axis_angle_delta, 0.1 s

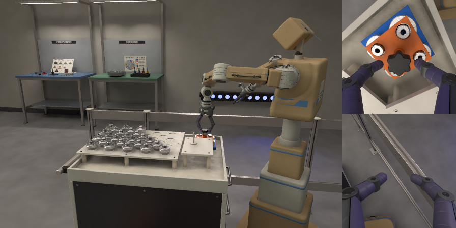R 480 -322 161, 66 -11 -74, -16 -99 0, 38, tips 0 -28 146, 0 27 147. L 448 255 105, 0 2 -100, -100 10 0, 51, tips 0 34 146, 0 -34 146. Base. Camera -233 1586 623, 56 -79 -27, -82 -58 0

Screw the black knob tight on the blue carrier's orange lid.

right position: 0.0 0.0 0.0; gripper: 3.8; thumb: 0.0 0.0 0.0; index: 0.0 0.0 0.0
left position: -0.1 0.0 -0.2; rotation: -0.97 0.24 0.05 0.7; gripper: 4.3; thumb: 0.0 -0.4 0.0; index: 0.0 0.5 0.0
base: 0.0 0.0 0.0
